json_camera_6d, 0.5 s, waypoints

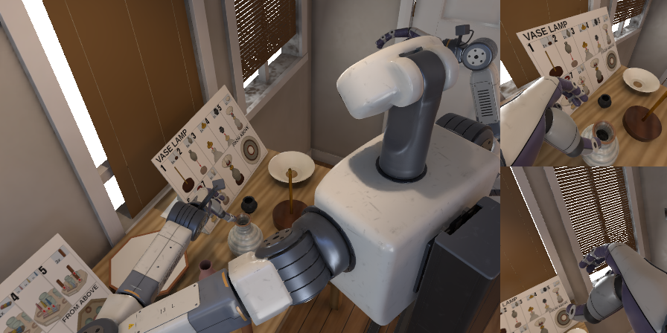R 363 -299 1167, -86 37 35, -19 -88 44, 62, tips 15 8 124, 24 85 126, 6 86 125, -10 40 66, -22 39 59. L -66 111 1156, 59 33 74, 50 57 -65, 62, tips 15 -8 124, 24 -85 126, 6 -85 125, -10 -40 66, -21 -39 60. Base. Camera 1066, -9 -73 -67
{"right": {"position": [0.363, -0.299, 1.167], "rotation": [-0.466, -0.310, -0.828, -0.194, -0.878, 0.438], "gripper": 0.062, "thumb": [0.015, 0.008, 0.124], "index": [0.024, 0.085, 0.126], "middle": [0.006, 0.086, 0.125], "ring": [-0.010, 0.040, 0.066], "little": [-0.022, 0.039, 0.059]}, "left": {"position": [-0.066, 0.111, 1.156], "rotation": [0.633, -0.755, -0.170, 0.500, 0.567, -0.654], "gripper": 0.062, "thumb": [0.015, -0.008, 0.124], "index": [0.024, -0.085, 0.126], "middle": [0.006, -0.085, 0.125], "ring": [-0.010, -0.040, 0.066], "little": [-0.021, -0.039, 0.060]}, "base": [0.000, 0.000, 0.000]}

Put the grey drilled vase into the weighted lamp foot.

{"right": {"position": [0.351, -0.232, 1.197], "rotation": [-0.463, -0.069, -0.884, -0.492, -0.809, 0.321], "gripper": 0.062, "thumb": [0.015, 0.008, 0.124], "index": [0.024, 0.085, 0.126], "middle": [0.006, 0.086, 0.125], "ring": [-0.010, 0.041, 0.066], "little": [-0.021, 0.039, 0.059]}, "left": {"position": [-0.053, 0.135, 1.175], "rotation": [0.670, -0.729, -0.140, 0.476, 0.567, -0.672], "gripper": 0.062, "thumb": [0.015, -0.008, 0.124], "index": [0.024, -0.085, 0.126], "middle": [0.006, -0.085, 0.125], "ring": [-0.010, -0.041, 0.067], "little": [-0.021, -0.039, 0.060]}, "base": [0.000, 0.000, 0.000]}
